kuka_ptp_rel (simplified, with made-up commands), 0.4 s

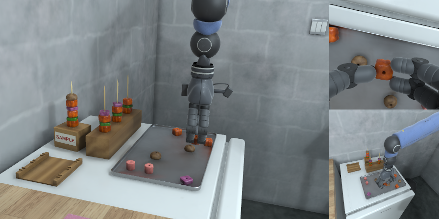R joints 107 35 -118 125 -67 1 86, 608 -146 64, 1 0 -100, 0 100 1, 18, tips 0 -22 159, 15 18 160, -15 19 160. Torso joints 712. Base. Camera 625 708 419, 8 -95 -31, -99 -11 6

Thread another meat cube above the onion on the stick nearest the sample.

PTP_REL {A1 4.69, A2 -0.20, A3 2.89, A4 -5.95, A5 -3.46, A6 8.35, A7 1.69}
GRIP(3.1)
SET_middle({middle_x 0.0, middle_y -1.0, middle_z 0.0})
SET_torso({t1 1.2})
